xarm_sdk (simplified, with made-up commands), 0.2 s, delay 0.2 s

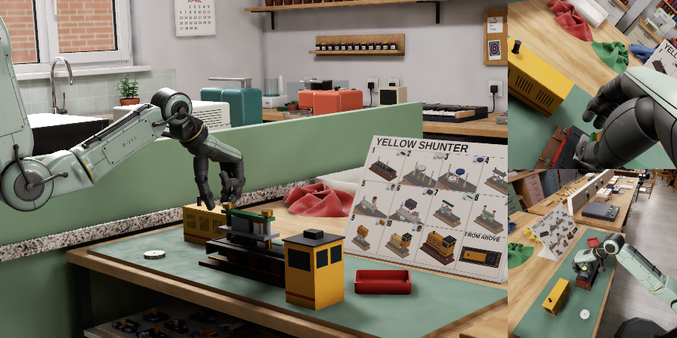R 573 -153 158, 5 -2 -100, 99 -16 5, 30, tips 20 31 149, 31 80 150, 8 81 150, -13 49 79. Camera -829 -1331 532, 78 60 -17, 60 -80 -4
arm.set_servo_cartesian([573.5, -153.5, 157.7, 176.9, 0.5, 80.7])
arm.set_gripper_position(223)
arm.move_thumb(19.8, 31.4, 148.9)
arm.move_index(30.8, 79.9, 150.0)
arm.move_middle(8.0, 81.5, 150.5)
arm.move_ring(-13.4, 48.5, 79.5)

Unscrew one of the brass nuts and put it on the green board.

arm.set_servo_cartesian([582.2, -187.8, 157.6, 176.9, 0.3, 80.8])
arm.set_gripper_position(221)
arm.move_thumb(19.7, 30.9, 149.0)
arm.move_index(30.8, 80.9, 150.0)
arm.move_middle(8.0, 80.5, 149.8)
arm.move_ring(-13.4, 48.4, 79.0)
